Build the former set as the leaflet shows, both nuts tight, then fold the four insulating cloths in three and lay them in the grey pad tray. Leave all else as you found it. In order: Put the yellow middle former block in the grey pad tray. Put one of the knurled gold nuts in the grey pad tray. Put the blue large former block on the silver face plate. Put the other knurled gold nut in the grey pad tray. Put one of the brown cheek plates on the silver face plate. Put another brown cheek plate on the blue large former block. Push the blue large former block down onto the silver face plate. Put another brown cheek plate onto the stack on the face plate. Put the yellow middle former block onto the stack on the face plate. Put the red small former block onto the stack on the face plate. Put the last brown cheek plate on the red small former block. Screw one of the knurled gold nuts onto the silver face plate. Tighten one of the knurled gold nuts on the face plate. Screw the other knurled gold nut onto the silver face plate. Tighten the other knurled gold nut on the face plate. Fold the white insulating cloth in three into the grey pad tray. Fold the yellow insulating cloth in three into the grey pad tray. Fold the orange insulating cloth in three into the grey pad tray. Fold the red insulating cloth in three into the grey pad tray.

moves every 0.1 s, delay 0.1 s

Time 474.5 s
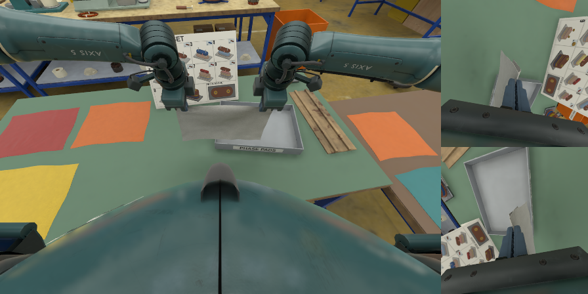C555 R532589346500595531499531405002e599534299 L472589347501595531501469595002e402521301 E500555

B513468486
B512469487
B511472488
B510475489
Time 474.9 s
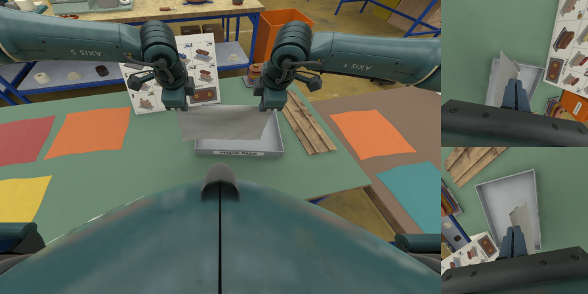C555 R532589346500595531499531405002e599534299 L472589347501595531501469595002e402521301 E500555

B509478490
B508480491
B506483493
B505486494
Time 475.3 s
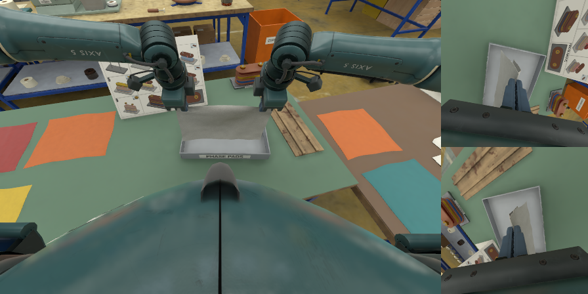C555 R532589346500595531499531405002e600534300 L472589347501595531501469595002e403521302 E500555

B504490496
B503493497
hold
hold
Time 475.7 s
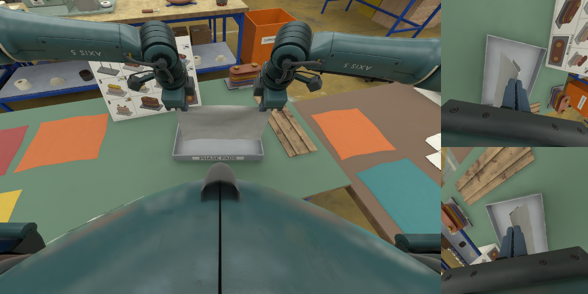C555 R532589346500595531499531405002e601534300 L472589347501595531501469595002e404521302 E500555

hold
hold
hold
hold
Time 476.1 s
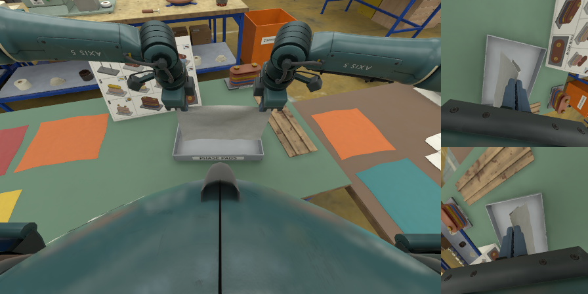C555 R532589346500595531499531405002e601534300 L472589347501595531501469595002e404521302 E500555

hold
hold
hold
hold
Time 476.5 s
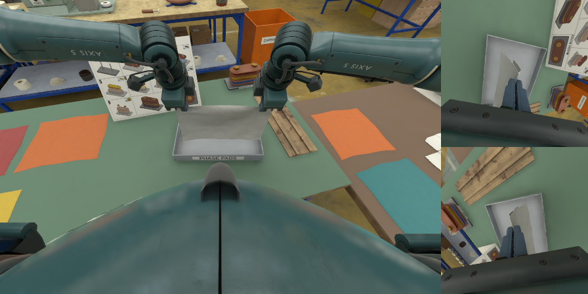C555 R532589346500595531499531405002e601534300 L472589347501595531501469595002e404521302 E500555

hold
hold
hold
R497501503 L497501502
R494503506 L494503505
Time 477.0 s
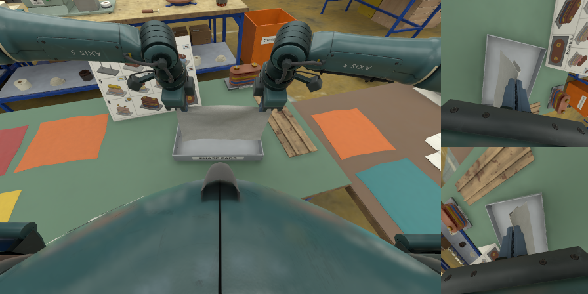C555 R531589346500595531499531405002e601534300 L472589347501595531501469595002e404521302 E500555

R492505509 L491505508500499500500
R491506510500499500500 L490507510
R492508511 L492509510
R495510511 L495510510
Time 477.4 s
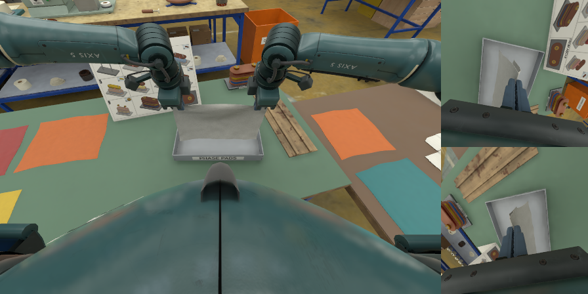C555 R528591350500595531500531405002e597535302 L468592351500595531500469595002e403523302 E500555

R497512510501500500500 L498511510501500500500
R499513510502500500500 L500513511502500500500
R500513510 L500514510
R500513510501500500500 L500513510501500500500
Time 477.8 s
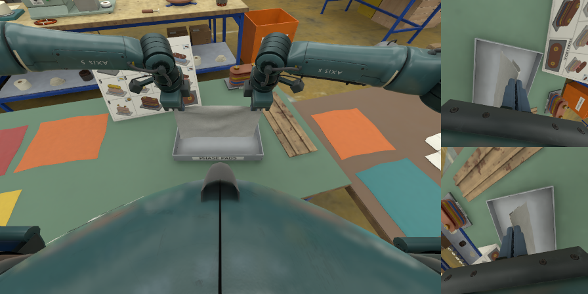C555 R527596355500595532500532405002e595538304 L468597356500595533500467595002e404526303 E500555

R500513511502500500500 L500513511502500500500
R500513511 L500512511
R500511512 L500510512
R500509514501500500500 L501509514501500500500
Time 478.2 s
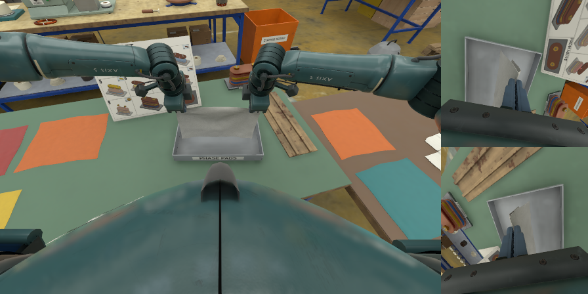C555 R527602360500594534499534406002e593541305 L468603360500594534500466594002e406529304 E500555

R500507515 L500507515
R501507515 L500506515
R501506515 L500506515
R500506515501500500500 L500506515501500500500
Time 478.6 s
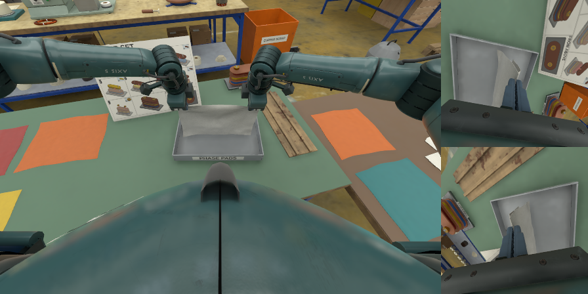C555 R527606366500594535500535406002e590543306 L468606367500594535500465594002e409532306 E500555

R500506516 L500506516
R500506516 L500506516
R500506516501500500500 L501506515501500500500
R500507515 L500507514
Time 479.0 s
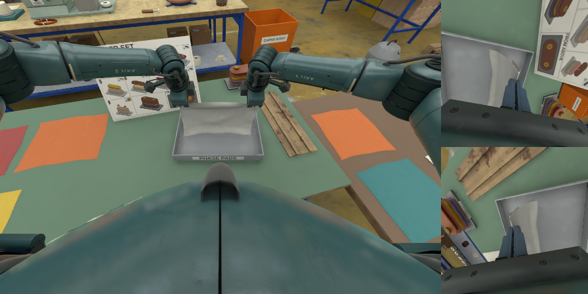C555 R527608374500594535499535406002e586545307 L468609374500593536500464593002e413535308 E500555

R500509514 L500509514
R500510513 L500510514
R500511513501500500500 L500511513501500500500
R500511513 L500511512
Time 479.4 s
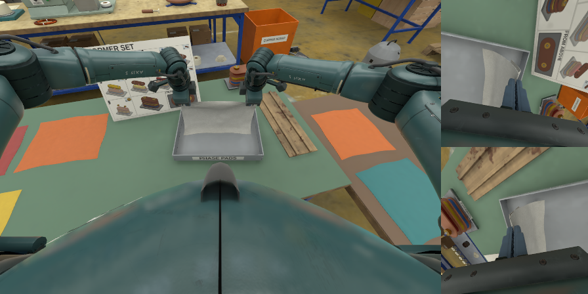C555 R527612380500593536500536407002e581547309 L468613380500593536500464593002e417538310 E500555

R500511512 L500511512
R500511512 L500511513
R500511512501500500500 L500511513
R500511512 L500511512501500500500
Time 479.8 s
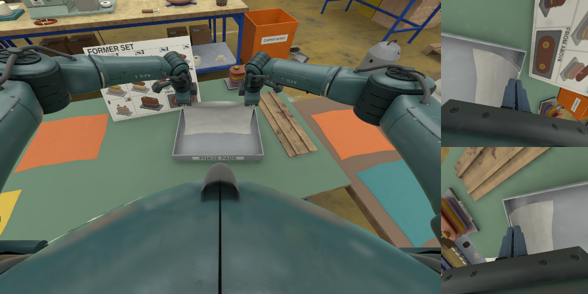C555 R527617385500593536500536407002e576550310 L468618386500593537500463593002e422542311 E500555

R500511513 L500511512
R500510512 L500511511
R500509510501500500500 L500508510
R500506506 L500506506
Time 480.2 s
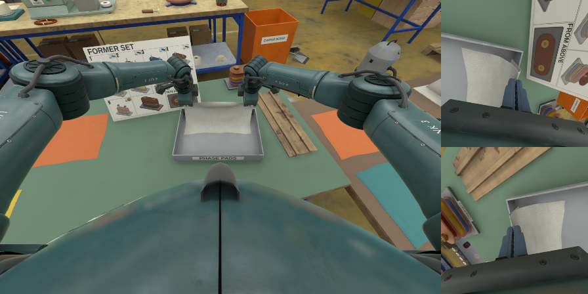C555 R527622390500593537500537407002e570553310 L468622390500593537500463593002e428547312 E500555

R500502503 L500503503
L500501501
hold
hold
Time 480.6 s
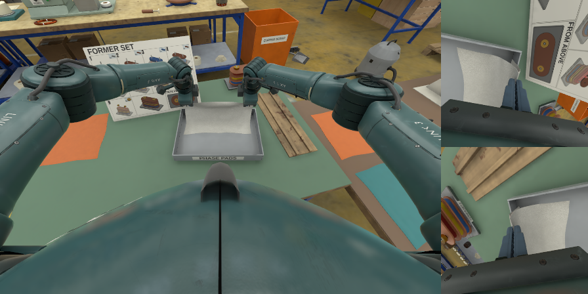C555 R527623392500593538500538407002e568554311 L468624392500593537500463593002e430548312 E500555

hold
hold
hold
hold
